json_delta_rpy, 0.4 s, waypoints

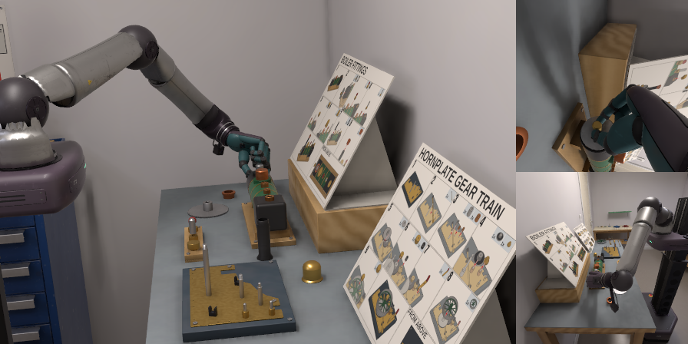R 532 362 67, 3 -79 -61, 100 3 0, 2, tips 15 35 124, 16 59 125, 6 45 62, -10 42 56, -22 41 51. Base. Camera 416 -1392 584, 6 96 -27, 99 -8 -6

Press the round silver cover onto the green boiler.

{"arm": {"position": {"x": 0.9, "y": -17.1, "z": -0.9}, "rotation": {"roll": 0.0, "pitch": 0.1, "yaw": -0.2}, "grip": 0.00, "thumb": {"thumb_x": 3.8, "thumb_y": 29.8, "thumb_z": -13.5}, "index": {"index_x": 6.3, "index_y": -28.3, "index_z": -13.8}, "middle": {"middle_x": 0.0, "middle_y": 0.0, "middle_z": -0.1}, "ring": {"ring_x": -0.1, "ring_y": 0.0, "ring_z": 0.3}, "little": {"little_x": 0.4, "little_y": 0.0, "little_z": 0.0}}, "base": {"forward": 0.0, "left": 0.2, "turn_left": 0.1}}
